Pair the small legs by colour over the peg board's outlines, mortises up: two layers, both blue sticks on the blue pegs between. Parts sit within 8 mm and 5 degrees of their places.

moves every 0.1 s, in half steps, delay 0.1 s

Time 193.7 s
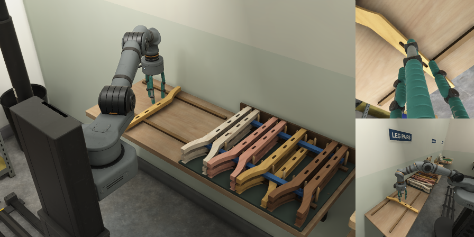C535 R459769673500600498574499433058e450676620

R502498501502500501500
hold
hold
R504520502502502501500
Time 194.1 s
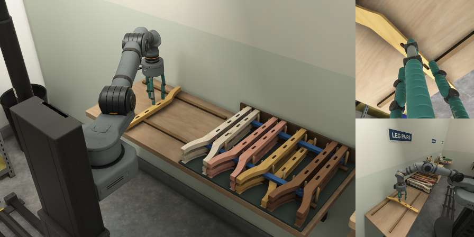C535 R460769674499600499574500433058e450675620

R505540503503502499500
R504548502
R502544501
R500536500
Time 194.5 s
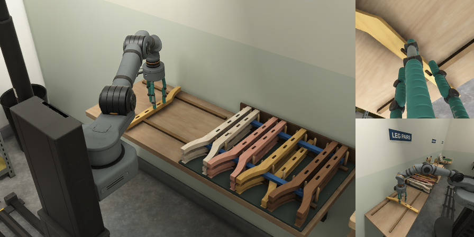C535 R460777674500600500574500432058e451681621

R500528500
R499516502
hold
hold
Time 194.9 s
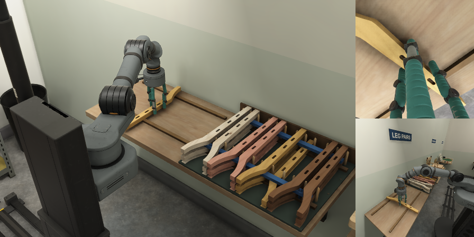C535 R460782674500600500573500432058e451683622

R500498500500500500474
hold
hold
hold
